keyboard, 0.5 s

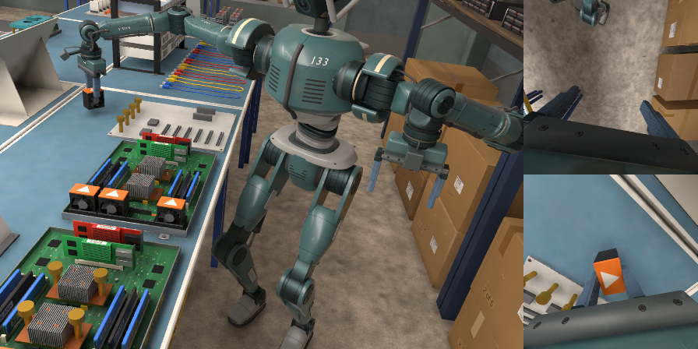R -523 606 1494, -1 100 0, -72 -1 70, 37. L 345 460 773, 0 100 0, 94 0 -34, 110. Base. Camera 679, 6 50 86, 99 -12 0

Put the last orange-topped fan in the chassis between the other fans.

R> d50 r57 s98 e8 x37
